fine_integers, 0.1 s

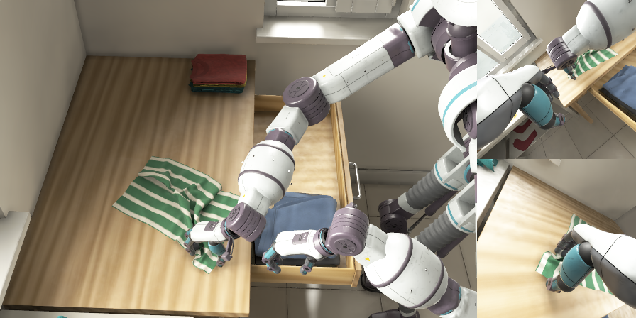R 758 267 136, 1 0 -100, 87 -50 1, 70, tips 21 13 153, 30 103 155, 6 104 154. L 530 424 330, 0 0 -100, -97 26 0, 45, tips 22 -25 153, 30 -91 154, 6 -91 155. Base. Camera 681 1231 1618, -1 -67 -74, -100 1 1
75783,26667,13649,27162,15692,96,7024,2150,1295,15288,2974,10339,15458,575,10380,15425,53044,42397,33025,-19141,24892,-67,4493,2159,-2542,15332,2984,-9056,15439,555,-9094,15464,0,0,0

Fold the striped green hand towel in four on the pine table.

75597,26793,13649,27165,15687,81,7058,2138,1293,15282,2961,10407,15451,579,10394,15428,53059,42392,32992,-19140,24892,-67,4508,2175,-2548,15333,2981,-9059,15437,559,-9052,15460,-6,1,0
